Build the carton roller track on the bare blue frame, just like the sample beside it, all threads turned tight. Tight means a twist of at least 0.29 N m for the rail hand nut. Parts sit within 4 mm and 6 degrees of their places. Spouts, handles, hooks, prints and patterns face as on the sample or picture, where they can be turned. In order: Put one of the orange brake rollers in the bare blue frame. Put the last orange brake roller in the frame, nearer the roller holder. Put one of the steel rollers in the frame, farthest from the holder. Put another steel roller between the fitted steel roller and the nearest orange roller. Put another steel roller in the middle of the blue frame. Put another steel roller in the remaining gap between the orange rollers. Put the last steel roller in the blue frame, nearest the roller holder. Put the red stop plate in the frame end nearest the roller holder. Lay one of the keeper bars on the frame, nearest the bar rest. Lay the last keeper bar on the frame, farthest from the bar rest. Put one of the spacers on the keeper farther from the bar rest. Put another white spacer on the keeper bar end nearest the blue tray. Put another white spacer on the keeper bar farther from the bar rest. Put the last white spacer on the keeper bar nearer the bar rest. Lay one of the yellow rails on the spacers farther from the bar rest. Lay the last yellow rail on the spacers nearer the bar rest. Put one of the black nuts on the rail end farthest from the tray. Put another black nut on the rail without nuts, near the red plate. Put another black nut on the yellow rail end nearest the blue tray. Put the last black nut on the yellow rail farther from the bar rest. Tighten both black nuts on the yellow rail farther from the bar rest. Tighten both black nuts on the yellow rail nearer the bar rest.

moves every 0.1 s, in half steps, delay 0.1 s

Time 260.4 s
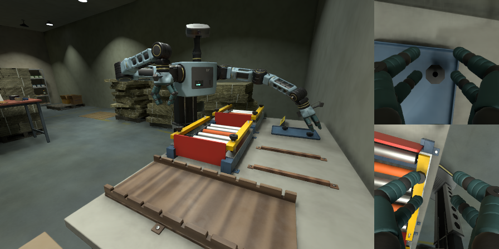C517 R474531442500600500404500527039t519472631i519528631m481528631r481472631e415495487 L690583485546587482462500407040t519528631i519472631m481472631r481528631e631509559

L499540506t500495500i500505500m500506500r500495500
L498530503
L499516502t500495500r500495500
L498508503t500495500i500505500m500505500r500495500
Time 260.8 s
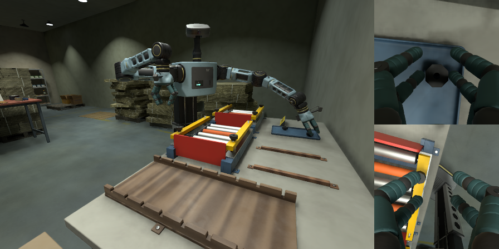C517 R474531442500600500404500527039t519472631i519528631m481528631r481472631e415495487 L690589486545587481462500408031t519523631i519476631m481476631r481524631e630512558

Li500505500m500501500r500499500
Lt500499500i500502500m500503499r500497499
L501502503t500498499i500505499m500508498r500492498
Lt500494498i500510497m500514496r500486496
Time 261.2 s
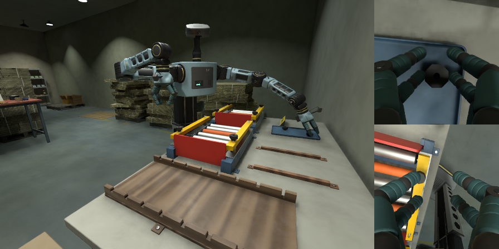C517 R474531442500600500404500527039t519472631i519528631m481528631r481472631e415495487 L690590486545587481462500408025t519520631i519479631m481477631r481524631e630512558

Lt500493497i500512496m500516495r500484495
hold
Li500504498
L498496503m500515495
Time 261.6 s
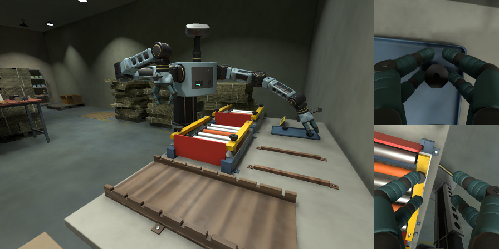C517 R474531442500600500404500527039t519472631i519528631m481528631r481472631e415495487 L690590486545587481462500408007t519514628i519490627m481478631r481522631e630512558

L498480503i500499500r500486495
L496458502m500514495
L490426501e517450522
L478402501i500501500m500515495r500485495e521436527
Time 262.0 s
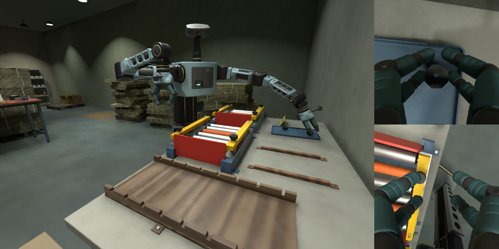C517 R474531442500600500404500527039t519472631i519528631m481528631r481472631e415495487 L690586486546587481462500408007t519513628i519490627m481478631r481522631e631510559

L461386502i500501500
L442384502500500500500
L423392500
L405404498
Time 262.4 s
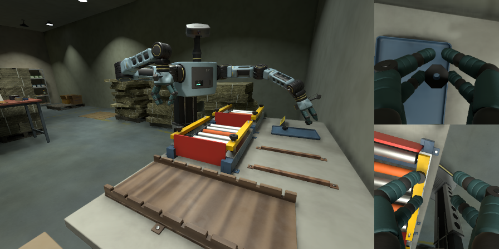C517 R474531442500600500404500527039t519472631i519528631m481528631r481472631e415495487 L682566485546587480461500408006t519513628i519491627m481478631r481522631e635496567

L389422497
L378438496
L371454496
L367466496e491470488
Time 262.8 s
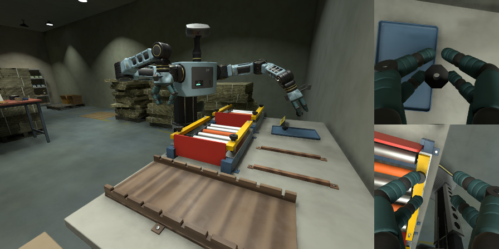C517 R474531442500600500404500527039t519472631i519528631m481528631r481472631e415495487 L665555485546586480461500408006t519513628i519491627m481478631r481522631e636491570

L364478496e488472478
L361488497
L361496497
L361498497
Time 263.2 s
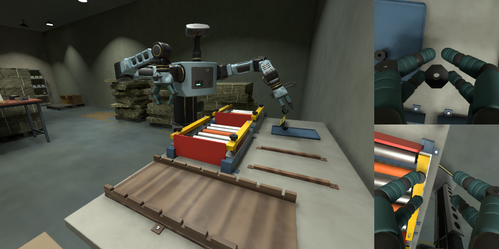C517 R474531442500600500404500527039t519472631i519528631m481528631r481472631e415495487 L640552483546586481462500408006t519513628i519491627m481478631r481522631e633486566

L361502497
L361504497
L361506497
L364510496
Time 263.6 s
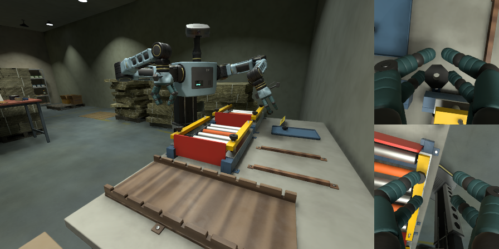C517 R474531442500600500404500527039t519472631i519528631m481528631r481472631e415495487 L620552482546586481462500408006t519513628i519491627m481478631r481522631e630485560

L367514496e449500426
L377520497
L404526500
L433526501
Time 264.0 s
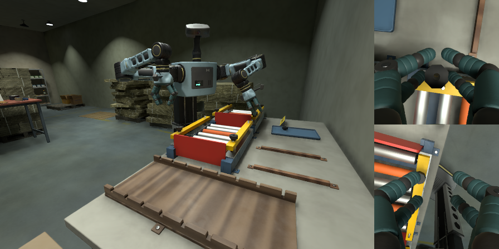C517 R474531442500600500404500527039t519472631i519528631m481528631r481472631e415495487 L596555481547586481462500408006t519513628i519491627m481478631r481522631e621485545

L466518502
hold
hold
hold
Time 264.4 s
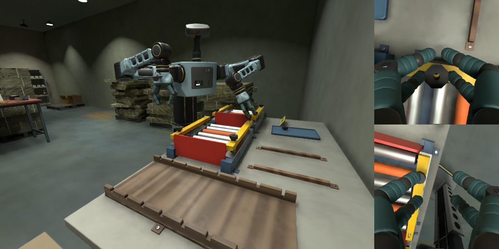C517 R474531442500600500404500527039t519472631i519528631m481528631r481472631e415495487 L592558481546587481462500408006t519513628i519491627m481478631r481522631e618486543

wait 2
L502502504
L504504505499500502500
L506508506
L504510505
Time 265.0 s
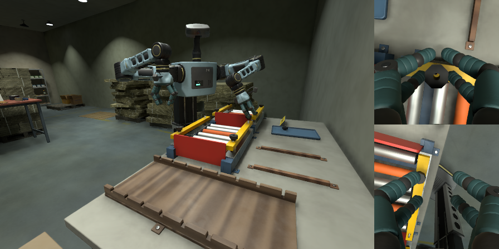C517 R474531442500600500404500527039t519472631i519528631m481528631r481472631e415495487 L592558481546587481462500408006t519513628i519491627m481478631r481522631e619487543

L502514504
L501514503
L501514503
L501514503
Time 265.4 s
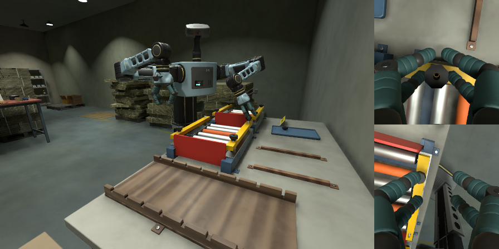C517 R474531442500600500404500527039t519472631i519528631m481528631r481472631e415495487 L592561481545587481462500408006t519513628i519491627m481478631r481522631e619488543

L501512503
hold
Lt500503501i500497501m500512496r500488496
Lt500511503i500487503m500501499r500499499
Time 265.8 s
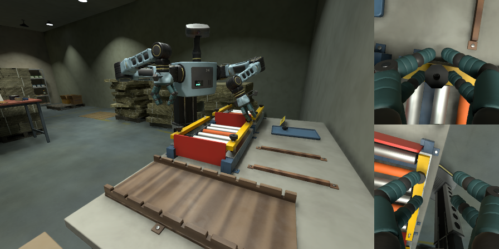C517 R474531442500600500404500527039t519472631i519528631m481528631r481472631e415495487 L592563481545587481462500408006t519513628i519491627m481478631r481522631e619489543

Lt500519503i500477504m500490500r500510500
L501500503t500518502i500477503m500487500r500512500
Lm500487500r500512500
Lm500493500r500507500
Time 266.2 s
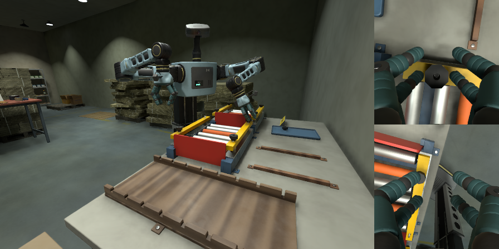C517 R474531442500600500404500527039t519472631i519528631m481528631r481472631e415495487 L593563481545587481462500408046t519532631i519470631m481469631r481531631e619489543

Lt500502500r500503500
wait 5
L502498504
hold
hold
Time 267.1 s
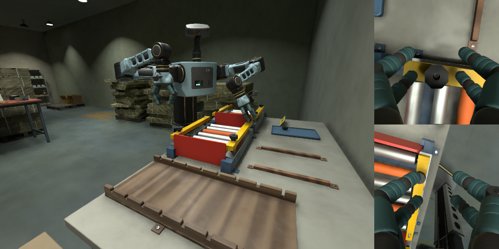C517 R474531442500600500404500527039t519472631i519528631m481528631r481472631e415495487 L593563481545587481462500408054t519535631i519465631m481465631r481535631e619489543

hold
L500482504
L504466505t500495500i500505500m500505500r500495500
L519454514499488502500t500497500
L541454525500474500500t500496500i500504500
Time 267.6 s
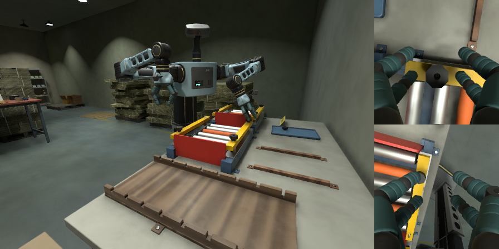C517 R474531442500600500404500527039t519472631i519528631m481528631r481472631e415495487 L593559481545587481462499408050t519533631i519467631m481466631r481534631e620487544

L562466536500462500500t500497500i500505500m500505500r500495500
L573478542500456500500t500493498i500510498m500510498r500490498
L579488544500452500500t500499500i500499500m500501500r500500501
L580494545501450498500t500502500i500497500m500498500r500502500
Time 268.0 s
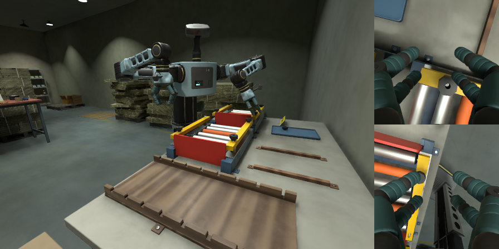C517 R474531442500600500404500527039t519472631i519528631m481528631r481472631e415495487 L601554486548587489478499402040t519529631i519472631m481472631r481528631e623485548

L580498545501450498500t500503501
L580498545501450498500
L582498546501450498500r500501500e521500534
L582500546500450500500e520500533
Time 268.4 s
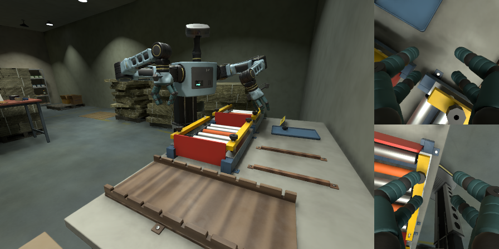C517 R474531442500600500404500527039t519472631i519528631m481528631r481472631e415495487 L616553494549587505511499401044t519530631i519470631m481471631r481530631e628486556

L581500547500450500500
L579500546500452500500
L581500547501452498500
L582502546501452498500
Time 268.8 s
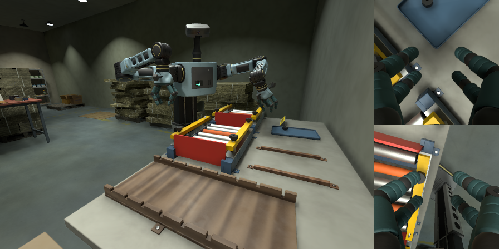C517 R474531442500600500404500527039t519472631i519528631m481528631r481472631e415495487 L630554502545587518538499408044t519530631i519470631m481470631r481530631e632487562

L582504546501450498500
L580508545500450500500
L582512546500450500500
L582516546500452500500
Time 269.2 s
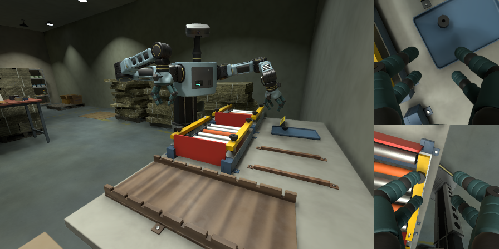C517 R474531442500600500404500527039t519472631i519528631m481528631r481472631e415495487 L641554508540587529560500420044t519530631i519470631m481470631r481530631e634488565

L582524546501452498500
L582532546501452498500
L581546547501452498500
L579562546500452500500
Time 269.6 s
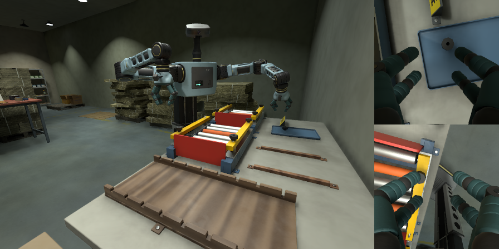C517 R474531442500600500404500527039t519472631i519528631m481528631r481472631e415495487 L657559517528587541582500443044t519530631i519470631m481470631r481530631e635493569

L571584541500458500500
L559600534500466500500
L537596523499478497500
L519580514499488497500
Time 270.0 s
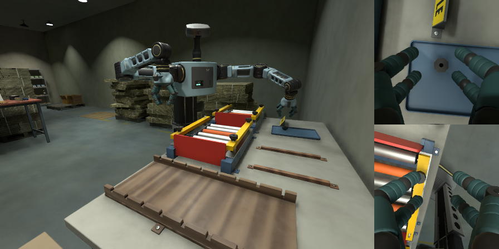C517 R474531442500600500404500527039t519472631i519528631m481528631r481472631e415495487 L668573523517587547593501465044t519530631i519470631m481470631r481530631e634501566

L506550506
hold
hold
hold
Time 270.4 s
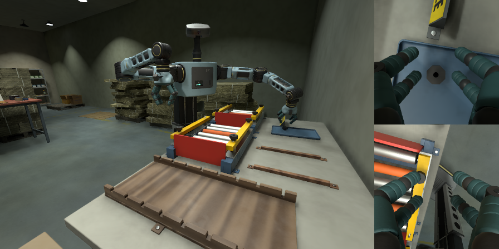C517 R474531442500600500404500527039t519472631i519528631m481528631r481472631e415495487 L670581524516587548595500468044t519530631i519470631m481470631r481530631e634505564

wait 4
L499498502
hold
hold
L497518501
L496534500500498500500
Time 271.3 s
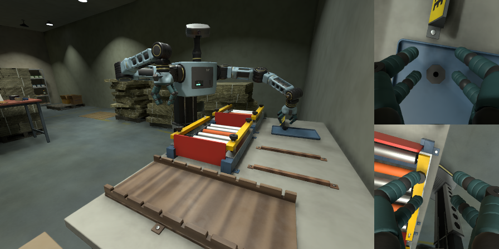C517 R474531442500600500404500527039t519472631i519528631m481528631r481472631e415495487 L669581524516587547595500468044t519530631i519470631m481470631r481530631e634505564

L496544500
L499540502t500494500i500505500m500505500r500495500
L499528502t500499500i500502500m500502500r500498500
Lt500495499i500507499m500507499r500493499
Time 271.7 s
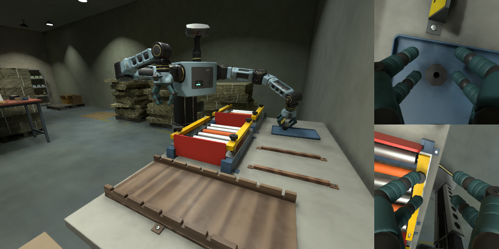C517 R474531442500600500404500527039t519472631i519528631m481528631r481472631e415495487 L669587524515586548595500468042t519529631i519470631m481471631r481529631e632508562

L499506502t500495500i500505500m500504500r500496500
L499504502r500496500
Lt500496501i500504501m500503501r500496501
Lt500496500i500504500m500499500r500501500
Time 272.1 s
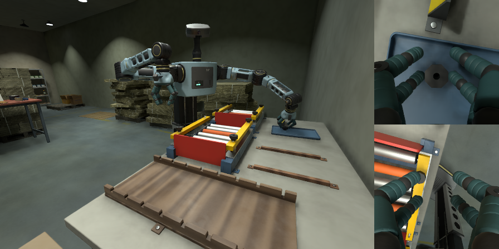C517 R474531442500600500404500527039t519472631i519528631m481528631r481472631e415495487 L669589523516587548595500468031t519523631i519476631m481476631r481524631e632509561

Lt500499500i500502500m500502500r500498500
Lt500496498i500506498m500508498r500492498
Lt500493497i500511496m500514496r500486496
Lt500492497i500512495m500515495r500486495
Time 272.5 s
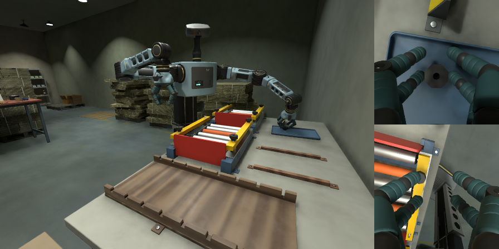C517 R474531442500600500404500527039t519472631i519528631m481528631r481472631e415495487 L669590523516587548595500468024t519520631i519480631m481476631r481523631e632510561

L500490504t500495498i500508497
L498472503
L493442503i500501500m500513496r500487496
L487412502e514444523
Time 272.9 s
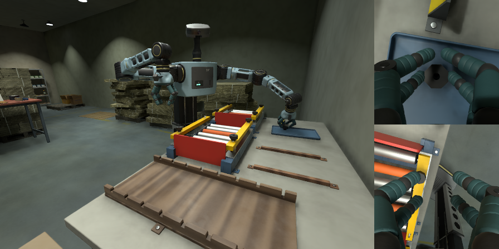C517 R474531442500600500404500527039t519472631i519528631m481528631r481472631e415495487 L669587523516587548595500468006t519512628i519491626m481478630r481522630e633507562

L473388502500502500500e519434530
L456376503
L435378502502504501500
L415388502502504501500
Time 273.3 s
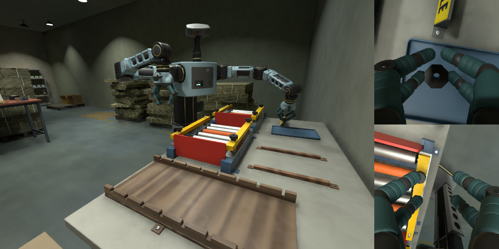C517 R474531442500600500404500527039t519472631i519528631m481528631r481472631e415495487 L664569523517587547594499467006t519512628i519491627m481478630r481522630e636496569

L396404502502504501500
L382420500502506501500
L371438500502506501500e493454500
L363456501502506501500e488454488
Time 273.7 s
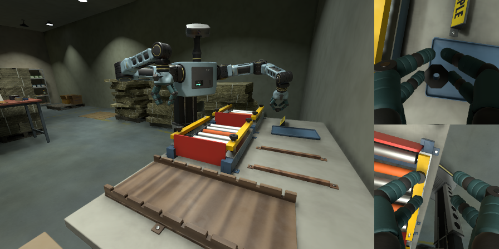C517 R474531442500600500404500527039t519472631i519528631m481528631r481472631e415495487 L647554523519587546593499464006t519512628i519491627m481478630r481522630e636489573

L358470502501506503500e482452472
L355482503502506504500e478460463
L354490502501506503500e475470452
L354496502501506503500
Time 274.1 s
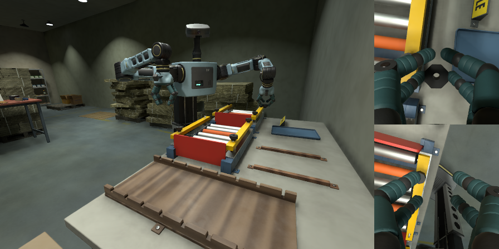C517 R474531442500600500404500527039t519472631i519528631m481528631r481472631e415495487 L624549522521587545592499460006t519512628i519491627m481478630r481522630e633482568

L354498502501506503500
L354500502501506503500
L354500502501508503500
L354500502501508503500
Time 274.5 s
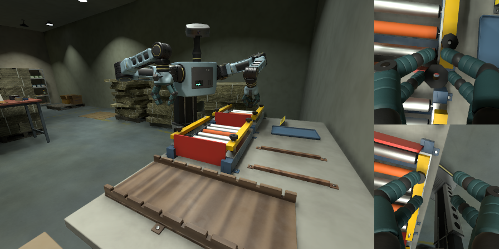C517 R474531442500600500404500527039t519472631i519528631m481528631r481472631e415495487 L603548522523587545590499457006t519512628i519491627m481478630r481522630e629480560

L354502502501508503500
L352502501501506503500
L352504501501506503500
L354504502501506503500
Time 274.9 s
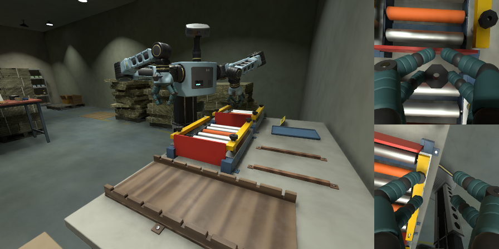C517 R474531442500600500404500527039t519472631i519528631m481528631r481472631e415495487 L576548521525586544588499452006t519512628i519491627m481478630r481522630e617480543

L354508502501506503500
L354510502501508503500
L355518503
L358526502500506504500
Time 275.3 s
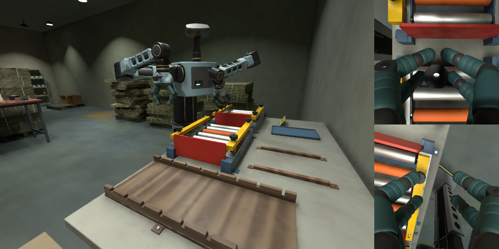C517 R474531442500600500404500527039t519472631i519528631m481528631r481472631e415495487 L552550520527586543585499448006t519512628i519491627m481478630r481522630e600482530

L379534503498506503500
L409540503
L444536503e450532481
L472524504
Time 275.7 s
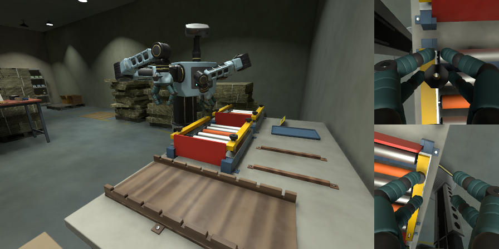C517 R474531442500600500404500527039t519472631i519528631m481528631r481472631e415495487 L533555520528586542584499445006t519512628i519491627m481478630r481522630e586487524

hold
hold
hold
hold
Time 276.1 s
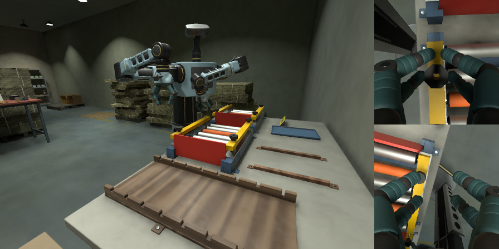C517 R474531442500600500404500527039t519472631i519528631m481528631r481472631e415495487 L531557520527587542584500445006t519512628i519491627m481478630r481522630e585488524

hold
hold
L502502504
L504504505
L503508507501502498500
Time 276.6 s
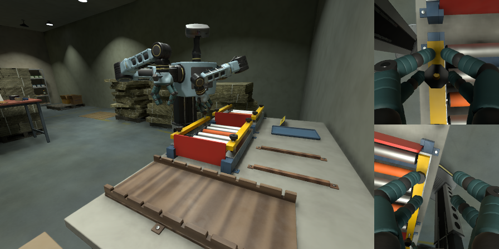C517 R474531442500600500404500527039t519472631i519528631m481528631r481472631e415495487 L531558520527587542584500445006t519512628i519491627m481478630r481522630e585488524

L501510506
L500512504
L501514503
L501514503
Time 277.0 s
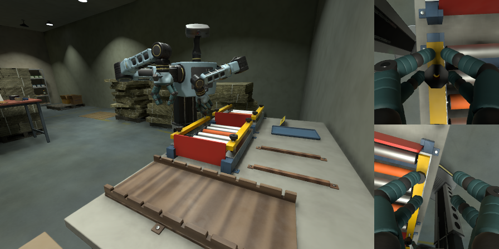C517 R474531442500600500404500527039t519472631i519528631m481528631r481472631e415495487 L531559520528586542583500445006t519512628i519491627m481478630r481522630e584489523

L502514504
L501514503
L501510503
Lt500501500
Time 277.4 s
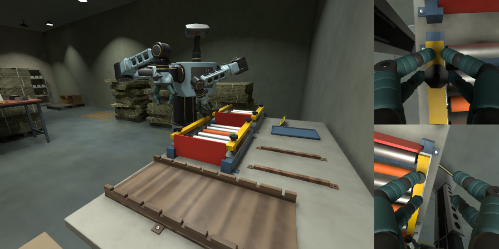C517 R474531442500600500404500527039t519472631i519528631m481528631r481472631e415495487 L531562520528586542583500444006t519512628i519491627m481478630r481522630e584490523

L501502503t500506502i500494502m500507498r500493498
Lt500515503i500483504m500496500r500504500
Lt500520503i500476504m500488501r500512501
Lt500517502i500479503m500487501r500513501
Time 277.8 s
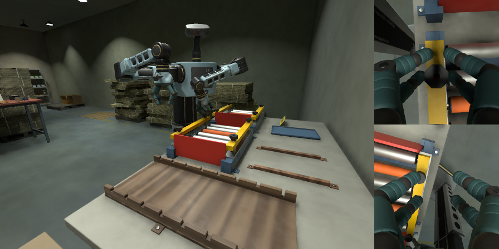C517 R474531442500600500404500527039t519472631i519528631m481528631r481472631e415495487 L531562520528586542583500445017t519519629i519485628m481477631r481523631e584491523

Li500487501r500510500
Lm500495500
Lm500499500r500501500
hold
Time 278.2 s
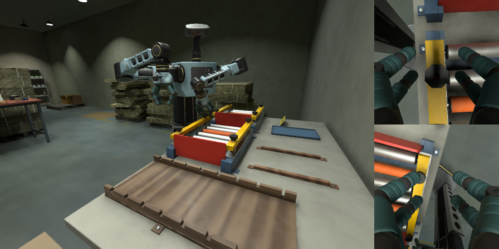C517 R474531442500600500404500527039t519472631i519528631m481528631r481472631e415495487 L531563520528586542583500445054t519535631i519465631m481465631r481535631e584491523

hold
hold
hold
L501500506
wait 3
L501484503
L501468503
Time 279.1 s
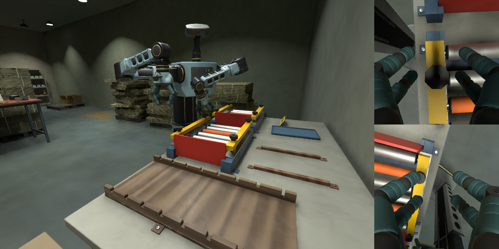C517 R474531442500600500404500527039t519472631i519528631m481528631r481472631e415495487 L531563521528586542583500445054t519535631i519465631m481465631r481535631e584490523

L501454503
L501450503
L501462503
hold
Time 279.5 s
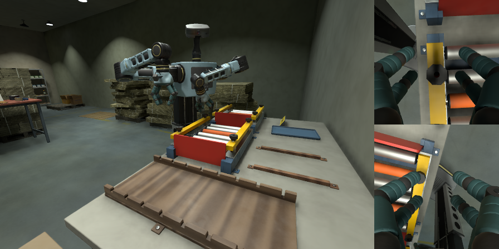C517 R474531442500600500404500527039t519472631i519528631m481528631r481472631e415495487 L531555521528586542583500444054t519535631i519465631m481465631r481535631e585487524

L501492503
hold
hold
hold
R500494504 L501496503
